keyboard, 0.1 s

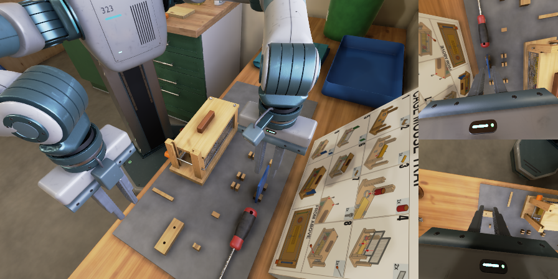R -197 412 199, 0 100 0, 50 0 86, 27. L 101 440 288, 0 100 0, -86 0 51, 22. Base. Camera 1362, -5 75 66, 100 7 0

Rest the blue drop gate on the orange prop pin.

L> f8 s1
